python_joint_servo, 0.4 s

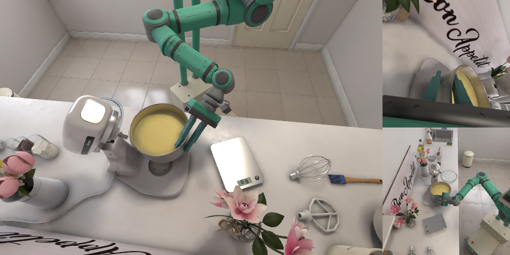R joints 119 89 -96 128 -155 85 42, 326 -610 161, 20 -84 -50, -55 -52 66, 29. Camera 560 -735 755, -40 29 -87, 62 79 -2
arm.servo_j([2.070, 1.556, -1.675, 2.228, -2.699, 1.477, 0.742])
arm.gripper.move(0.029)

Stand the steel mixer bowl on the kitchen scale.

arm.servo_j([2.059, 1.617, -1.619, 2.241, -2.631, 1.519, 0.710])
arm.gripper.move(0.024)
